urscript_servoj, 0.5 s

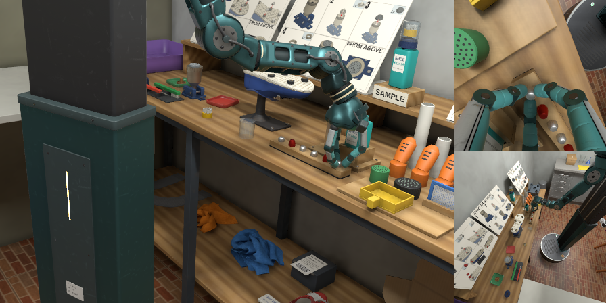R joints 43 18 66 -29 -55 -132, 375 -339 37, -2 0 -100, -16 99 1, 13, tips 0 -14 152, 13 7 152, -13 8 152. Torso joints 830. Base. Camera -748 -641 504, 81 45 -38, 50 -86 6
servoj([0.7549, 0.3113, 1.1553, -0.5104, -0.9594, -2.3008])
rq_move(233)
set_thumb([0.000, -0.014, 0.152])
set_index([0.013, 0.007, 0.152])
set_middle([-0.013, 0.008, 0.152])
set_torso([0.830])
set_base([0.000, 0.000, 0.0000])

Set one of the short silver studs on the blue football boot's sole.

servoj([0.7382, 0.2451, 1.5026, -0.4036, -1.1566, -2.5132])
rq_move(255)
set_thumb([0.000, -0.009, 0.150])
set_index([0.006, 0.003, 0.148])
set_middle([-0.007, 0.004, 0.149])
set_base([0.000, 0.000, -0.0001])
